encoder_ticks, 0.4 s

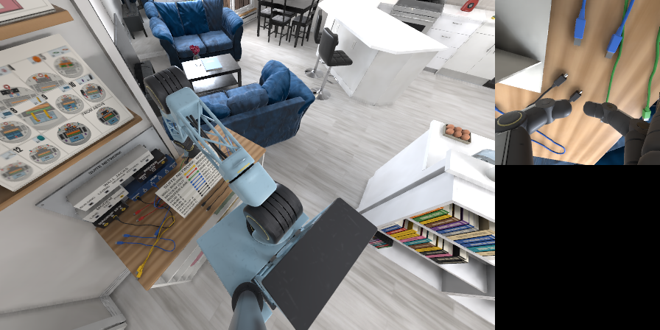R joints -4 64 -2 95 -27 20 0, 753 -30 896, 7 -18 -98, 89 46 -2, 16, tips 0 -21 158, 30 125 157, 0 19 160, -30 125 157. Torso joints 760. Base. Camera -6 157 1898, 41 -35 -84, -65 -76 0
2008,2774,2022,3128,1745,2271,2052,16,0,-21,158,30,125,157,0,19,160,-30,125,157,760,0,0,2048

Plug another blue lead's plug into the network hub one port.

2005,2811,2040,3038,1918,2342,2245,17,0,-21,158,30,125,157,0,19,160,-30,125,157,760,0,0,2048
